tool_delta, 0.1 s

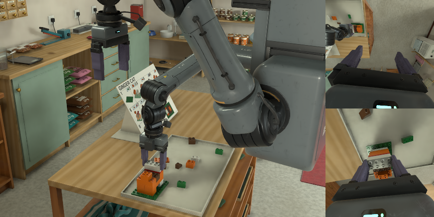R -30 736 1237, 0 100 0, 91 0 -41, 62. L -136 299 991, 0 100 0, -53 0 -85, 94. Base. Camera 831, 0 38 92, 100 0 0

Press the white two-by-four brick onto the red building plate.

R500500501500500500510 L500500500 B500500500
